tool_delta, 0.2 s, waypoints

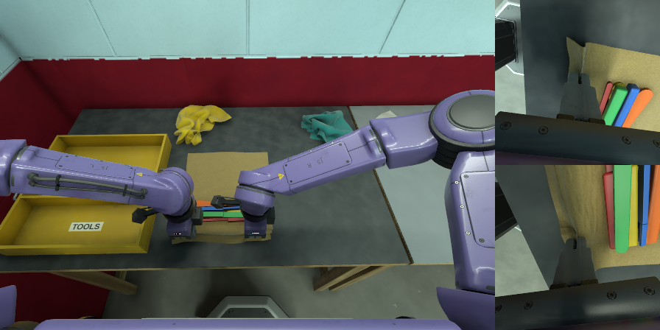R 17 606 212, 0 100 -7, 0 7 100, 2. L -154 608 210, 0 100 -7, -1 7 100, 2. Base. Head 0 54. Camera 638, 0 81 58, 100 0 0

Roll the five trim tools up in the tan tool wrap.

R500511484513500500498 L500510484512500500498 B500500500 E499499
